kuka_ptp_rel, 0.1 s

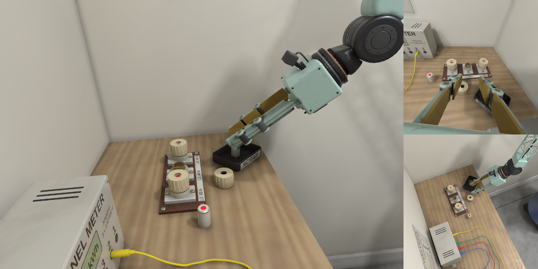R joints 14 38 127 2 -35 -1, 866 -214 137, 74 -20 -64, -26 -97 1, 56. Torso joints 167. Camera 985 364 421, -4 -90 -43, -100 8 -6

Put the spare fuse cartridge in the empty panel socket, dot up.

PTP_REL {A1 -1.57, A2 0.05, A3 -0.16, A4 0.04, A5 0.11, A6 -0.07}
